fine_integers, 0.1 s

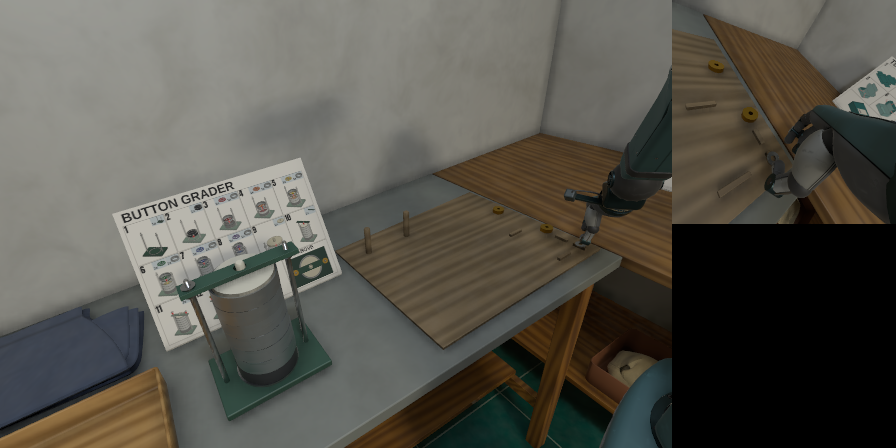R 305 -516 44, 14 3 -99, 21 -98 0, 19, tips 17 23 106, 17 71 108, 6 44 74. Base. Camera 177 376 586, 63 -58 -51, -72 -68 -11
30519,-51621,4383,-30993,-3255,-2303,1864,1690,2344,10642,1702,7060,10797,643,4355,7419,0,0,0

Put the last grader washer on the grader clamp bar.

30560,-51724,4026,-30988,-3269,-2319,1847,1681,2365,10642,1705,7065,10792,644,4356,7430,1,0,0
